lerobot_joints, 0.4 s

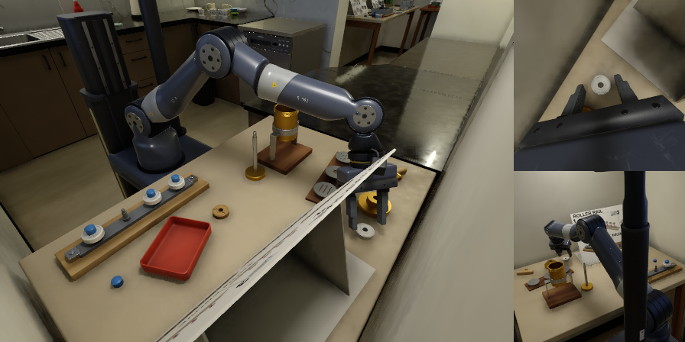R joints -12 58 41 -22 65 -122, 747 63 40, 35 -28 -90, -64 -77 -1, 56. Torso joints 380. Base. Camera 816 -394 482, -50 61 -61, 78 63 -1
{"j1.pos": -11.5, "j2.pos": 58.2, "j3.pos": 40.6, "j4.pos": -22.0, "j5.pos": 65.1, "j6.pos": -121.9, "grip.pos": 51, "t1.pos": 380.0, "forward.pos": 0.0, "left.pos": 0.0, "turn_left.pos": 0.0}

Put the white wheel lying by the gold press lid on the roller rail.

{"j1.pos": -11.6, "j2.pos": 59.4, "j3.pos": 42.3, "j4.pos": -22.6, "j5.pos": 62.6, "j6.pos": -120.7, "grip.pos": 45, "t1.pos": 380.0, "forward.pos": 0.0, "left.pos": 0.1, "turn_left.pos": 0.0}
